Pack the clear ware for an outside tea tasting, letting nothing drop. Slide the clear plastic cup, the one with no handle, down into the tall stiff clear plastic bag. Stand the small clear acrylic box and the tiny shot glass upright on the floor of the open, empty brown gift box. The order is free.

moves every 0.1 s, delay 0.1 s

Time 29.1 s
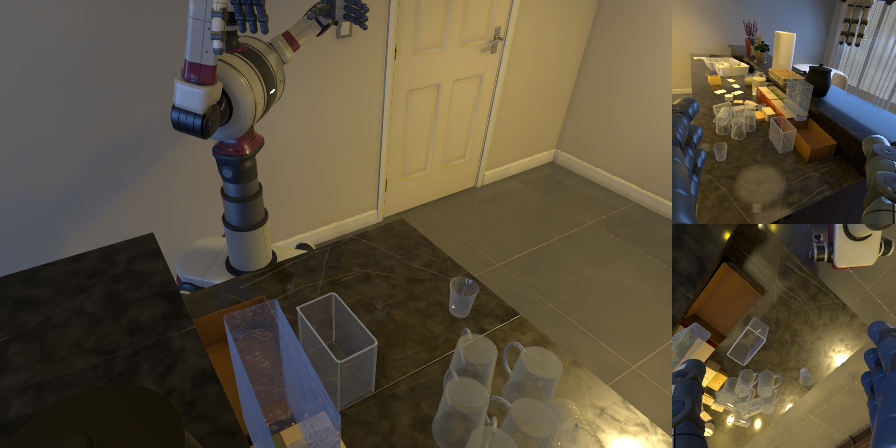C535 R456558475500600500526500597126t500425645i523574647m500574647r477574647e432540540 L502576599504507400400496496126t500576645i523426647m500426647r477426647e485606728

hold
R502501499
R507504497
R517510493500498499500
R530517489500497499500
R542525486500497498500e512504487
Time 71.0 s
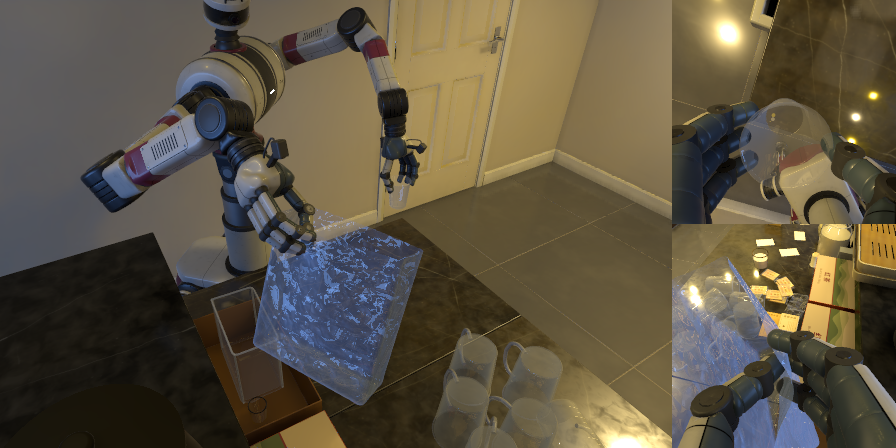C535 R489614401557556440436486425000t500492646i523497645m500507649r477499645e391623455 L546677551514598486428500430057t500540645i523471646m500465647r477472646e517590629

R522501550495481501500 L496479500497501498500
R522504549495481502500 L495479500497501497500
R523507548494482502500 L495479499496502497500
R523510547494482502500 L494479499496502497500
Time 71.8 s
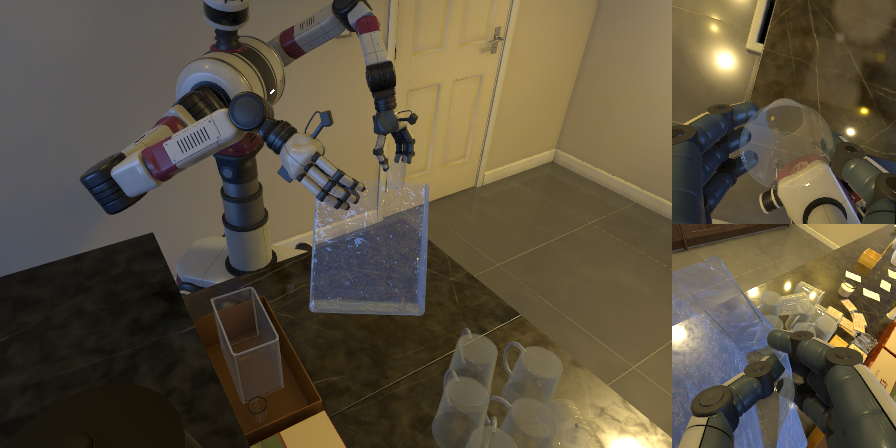C535 R510621441579551466481468407000t500493646i523497645m500507649r477499645e391624455 L542659549523594473425499434057t500540645i523471646m500465647r477472646e512577638

R525521539495484501500 L493480496493503495500
R525522538495484502500 L493481496493503495500
R525522538494484502500 L493481495492503494500
R524522538495484501500 L492481495492503494500
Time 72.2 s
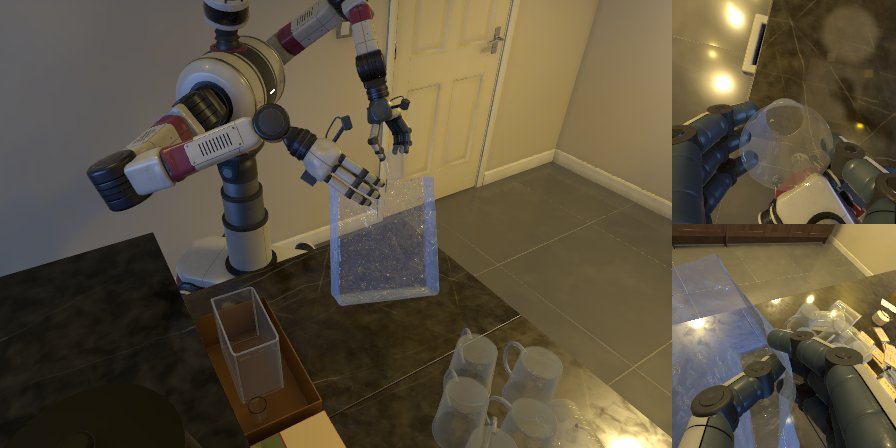C535 R521630457584551481503460408000t500493646i523497645m500507649r477499645e397621454 L539651547528588462422498437057t500540645i523471646m500465647r477472646e509571642

R524522538495484501500 L492481495492503493500
R525522538495484501500 L493481494492503493500
R526521538495484501500 L493481494492504494500
R525522537495485502500e529493499 L493482494492504494500
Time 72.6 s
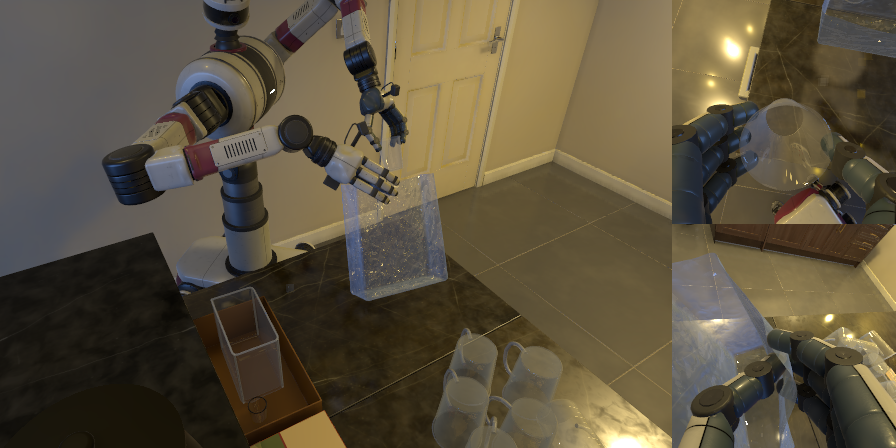C535 R531639474585552496524454415000t500493646i523497645m500507649r477499645e406616453 L536643545534580451419499441057t500540645i523471646m500465647r477472646e504565646

R525521537495485501500 L493484495493503494500e486485504
R524522537495485501500 L493486496494502495500
R520523533495487501500 L495489497495502497500
R514527528496490501500 L497494498497501498500
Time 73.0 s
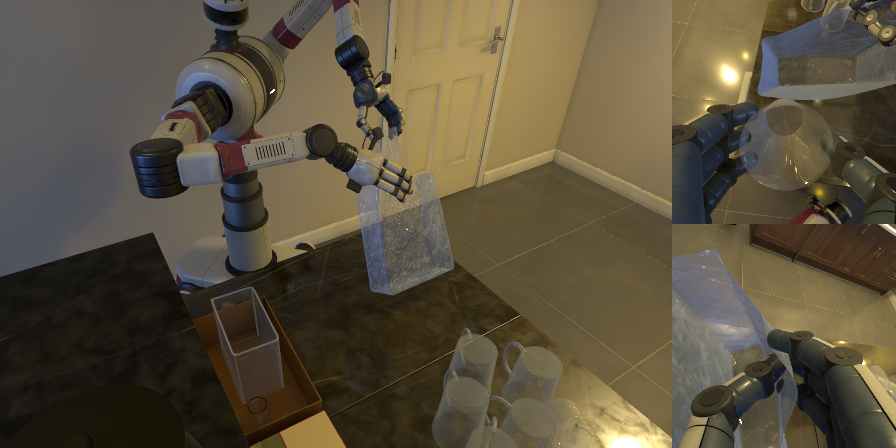C535 R541649489583554509542448426000t500493646i523497645m500507649r477499645e419614454 L533637543538572442417500445057t500540645i523471646m500465647r477472646e500560647

R506528520498494500500 L499496499498501499500
R498526512
R492521511
R490515514499500499500
